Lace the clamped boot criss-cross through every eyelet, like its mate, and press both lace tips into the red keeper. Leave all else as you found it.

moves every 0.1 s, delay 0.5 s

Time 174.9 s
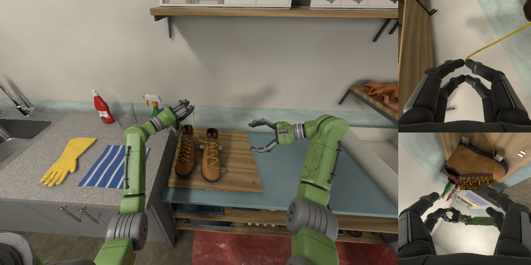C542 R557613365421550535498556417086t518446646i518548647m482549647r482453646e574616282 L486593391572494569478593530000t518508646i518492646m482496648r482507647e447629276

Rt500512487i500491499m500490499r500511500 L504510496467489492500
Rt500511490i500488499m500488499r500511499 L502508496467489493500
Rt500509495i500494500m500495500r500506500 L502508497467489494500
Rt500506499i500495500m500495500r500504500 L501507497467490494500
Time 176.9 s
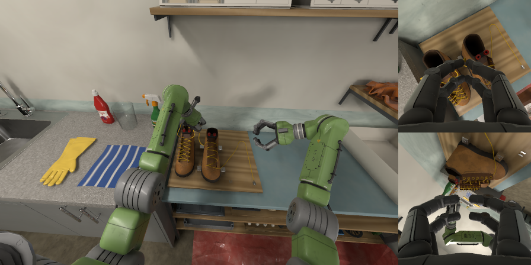C542 R557613365421550535498556417016t518484631i518516631m482515631r482484631e574615282 L497620390526586543586499450000t518508646i518492646m482496648r482507647e464592292

L509509497
L504507499
L501504499
hold
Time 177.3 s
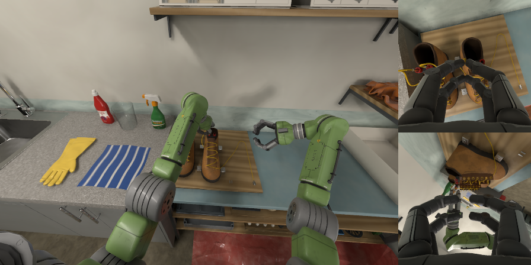C542 R557613365421550535498556417016t518484631i518516631m482515631r482484631e574615282 L507625388516586549595500469000t518508646i518492646m482496648r482507647e469594290

hold
hold
hold
hold
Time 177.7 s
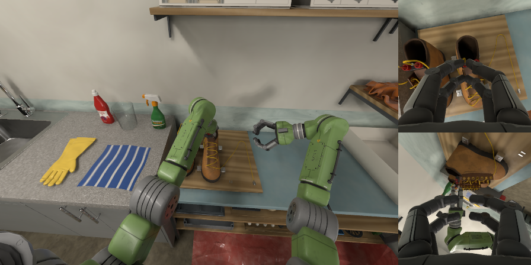C542 R557613365421550535498556417016t518484631i518516631m482515631r482484631e574615282 L509627388516586549596500470000t518508646i518492646m482496648r482507647e470596289

hold
L502502499502500500500
L502504499503500500500
L501505499503501500500
L502505499501501500500
L501504499498500501500
L501503500495500502500
